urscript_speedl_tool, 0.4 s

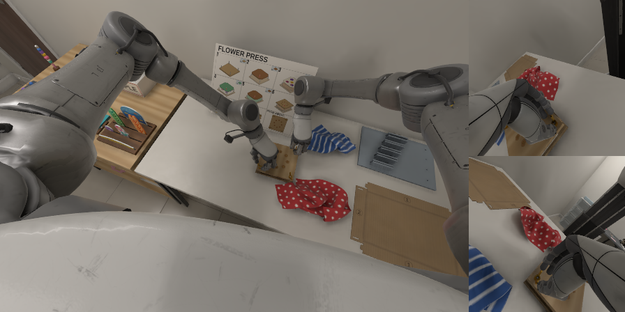R 256 665 399, -1 100 1, -6 1 -100, 20, tips 16 33 134, 26 68 135, 7 69 136, -11 43 71. L 102 664 321, -2 100 0, -79 -2 61, 19, tips 16 -33 135, 25 -68 136, 7 -68 135, -11 -43 71. Base. Camera 736, 0 88 47, 100 0 0

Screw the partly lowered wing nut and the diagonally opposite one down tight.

speedl(in_tool([0.001, 0.001, -0.002, 0.00, 0.00, -2.22]), a=5) # right
rq_move(207) # right
set_thumb([0.000, 0.000, 0.000]) # right
set_index([0.000, 0.000, 0.000]) # right
set_middle([0.000, 0.000, 0.000]) # right
set_ring([0.000, 0.000, 0.000]) # right
speedl(in_tool([-0.001, -0.004, -0.002, 0.04, 0.00, -2.22]), a=5) # left
rq_move(208) # left
set_thumb([0.000, 0.000, 0.000]) # left
set_index([0.000, 0.000, 0.000]) # left
set_middle([0.000, 0.000, 0.000]) # left
set_ring([0.000, 0.000, 0.000]) # left
set_base([0.000, 0.000, 0.000])
